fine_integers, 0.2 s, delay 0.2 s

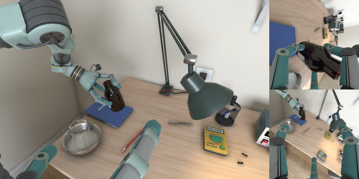R 482 -111 359, 44 79 -44, 84 -53 -11, 142, tips 0 -82 147, 71 41 147, -71 41 147. L 556 337 158, 77 -34 -55, 59 3 81, 68, tips 0 38 145, 31 -21 145, -45 -25 146. Camera 488 -217 551, 24 79 -56, 96 -29 0
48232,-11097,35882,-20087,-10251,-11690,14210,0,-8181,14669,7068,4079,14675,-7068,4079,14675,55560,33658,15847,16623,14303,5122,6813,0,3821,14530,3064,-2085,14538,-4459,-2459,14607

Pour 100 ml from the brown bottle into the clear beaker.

48212,-11106,35882,-20088,-10260,-11707,14210,0,-8180,14669,7068,4079,14675,-7068,4079,14675,54193,29846,16379,18052,10273,6408,5312,-100,2244,14048,1670,-1864,14141,-1577,-205,13713
